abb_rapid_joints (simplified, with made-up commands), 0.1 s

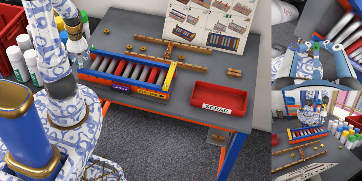R joints -57 10 -41 140 12 34 88, 330 93 104, 0 1 -100, 14 -99 -1, 14, tips 0 -16 146, 12 7 145, -14 7 146. Torso joints 537. Base. Camera -529 -518 1077, 61 25 -75, 36 -93 -1
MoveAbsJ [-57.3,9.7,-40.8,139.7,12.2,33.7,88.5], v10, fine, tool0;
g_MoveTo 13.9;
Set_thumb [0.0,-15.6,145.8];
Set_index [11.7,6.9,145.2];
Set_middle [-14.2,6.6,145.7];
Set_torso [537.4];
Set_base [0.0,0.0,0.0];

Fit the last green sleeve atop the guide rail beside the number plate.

MoveAbsJ [-56.8,10.2,-40.4,139.7,13.0,33.3,87.6], v30, fine, tool0;
g_MoveTo 0.0;
Set_thumb [0.0,-6.9,141.9];
Set_index [2.7,1.9,141.2];
Set_middle [-3.3,0.6,139.7];
